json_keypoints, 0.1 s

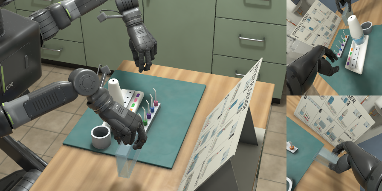R 607 -125 122, 0 0 -100, 98 18 0, 28, tips 15 23 124, 23 67 125, 7 67 125, -10 42 56, -22 41 51. L 471 207 140, 0 0 -100, -84 55 0, 20, tips 15 -29 124, 24 -64 125, 6 -64 125, -10 -40 66, -21 -39 60. Base. Camera 1083 -901 954, -39 70 -60, 89 45 -4
{"right": {"points": [606.6, -125.1, 241.7, 583.0, -129.4, 121.7, 630.5, -120.9, 121.8], "thumb": [15.0, 23.4, 124.2], "index": [23.3, 66.6, 125.2], "middle": [6.6, 66.6, 124.9], "ring": [-10.4, 41.7, 56.2], "little": [-21.8, 41.4, 51.4]}, "left": {"points": [470.9, 206.6, 260.4, 453.9, 217.6, 140.4, 487.2, 195.8, 140.3], "thumb": [14.9, -29.4, 124.5], "index": [23.8, -64.1, 125.5], "middle": [6.3, -64.1, 125.2], "ring": [-9.9, -40.5, 66.2], "little": [-21.3, -39.1, 59.8]}, "base": [0.0, 0.0, 0.000]}

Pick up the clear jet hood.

{"right": {"points": [602.8, -170.3, 238.6, 586.7, -173.6, 118.6, 619.8, -167.1, 118.7], "thumb": [16.0, 38.3, 121.1], "index": [22.4, 59.2, 123.4], "middle": [6.3, 59.3, 122.4], "ring": [-10.4, 42.7, 55.6], "little": [-21.7, 42.2, 50.6]}, "left": {"points": [470.8, 206.1, 260.4, 453.7, 217.2, 140.5, 487.2, 195.4, 140.3], "thumb": [14.9, -29.3, 124.5], "index": [23.8, -64.3, 125.5], "middle": [6.3, -64.3, 125.3], "ring": [-9.9, -40.5, 66.3], "little": [-20.6, -39.1, 59.2]}, "base": [0.1, 0.1, -0.001]}
